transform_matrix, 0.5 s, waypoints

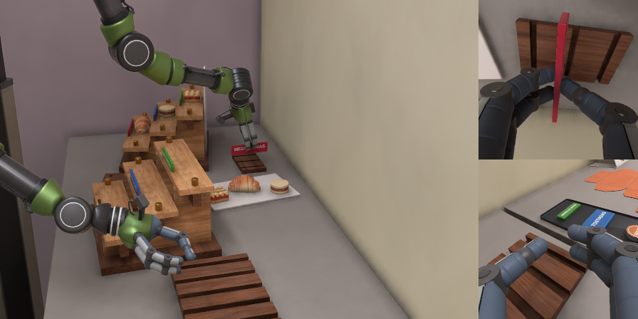R 461 -254 142, 87 -43 -26, -45 -90 0, 21, tips 0 -20 145, 12 18 147, -12 19 147. L 462 570 76, 21 9 -97, -42 91 -1, 0, tips 0 8 144, 12 -9 146, -12 -8 147. Base. Camera 746 -1242 753, -16 92 -37, 99 17 0
right matrix: 0.228 -0.446 0.866 0.461 -0.117 -0.895 -0.430 -0.254 0.967 -0.004 -0.256 0.142; gripper: 0.021; thumb: 0.000 -0.020 0.145; index: 0.012 0.018 0.147; middle: -0.012 0.019 0.147
left matrix: -0.882 -0.421 0.211 0.462 -0.412 0.907 0.090 0.570 -0.229 -0.007 -0.973 0.076; gripper: 0.000; thumb: 0.000 0.008 0.144; index: 0.012 -0.009 0.146; middle: -0.012 -0.008 0.147
base: 0.000 0.000 0.000

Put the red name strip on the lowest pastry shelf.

right matrix: 0.227 -0.446 0.866 0.461 -0.119 -0.895 -0.429 -0.255 0.966 -0.005 -0.257 0.142; gripper: 0.020; index: 0.012 0.019 0.146; middle: -0.012 0.018 0.147
left matrix: -0.463 -0.767 0.444 0.430 -0.810 0.570 0.141 0.393 -0.361 -0.294 -0.885 0.177; thumb: 0.000 -0.011 0.134; index: 0.012 0.007 0.138; middle: -0.012 0.009 0.138
